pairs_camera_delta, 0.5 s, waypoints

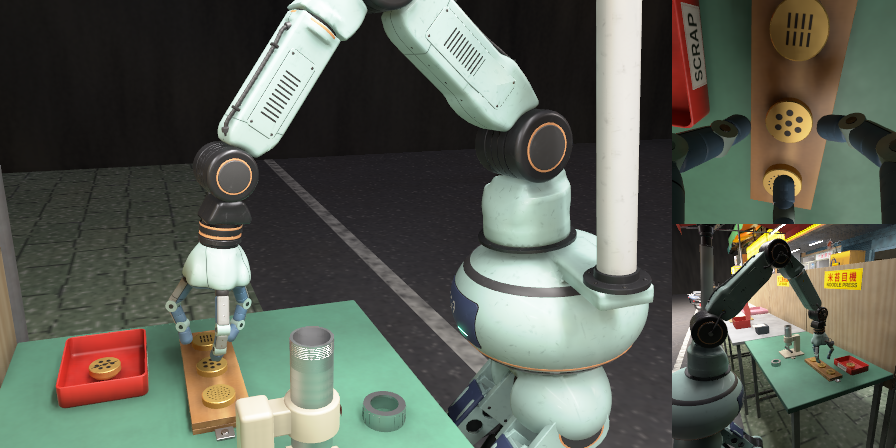R -183 169 876, -13 96 25, 98 15 -9, 57, tips 0 -37 147, 31 18 146, -31 18 147. Base. Camera 498, 1 -95 -30

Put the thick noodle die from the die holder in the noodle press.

position x=-3 y=+38 z=+13 rotation rx=+3.4 ry=+2.3 rz=-6.8 grip=-1 thumb thumb_x=+0 thumb_y=+0 thumb_z=+0 index index_x=+0 index_y=+0 index_z=+0 middle middle_x=+1 middle_y=+0 middle_z=+0 | base forward=+0 left=+0 turn_left=+0.0
